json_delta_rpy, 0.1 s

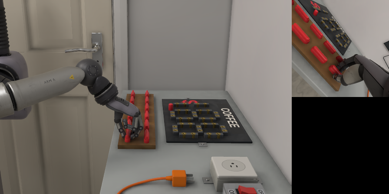R 474 -295 15, 0 0 -100, 100 -4 0, 9, tips 13 29 104, 20 51 105, 5 50 105, -9 34 53. Base. Camera 490 -1173 426, 3 94 -33, 100 -4 0

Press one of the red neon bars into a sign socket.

{"arm": {"position": {"x": 3.9, "y": 2.1, "z": 12.1}, "grip": 0.00, "ring": {"ring_x": 0.0, "ring_y": 0.0, "ring_z": -1.0}}}
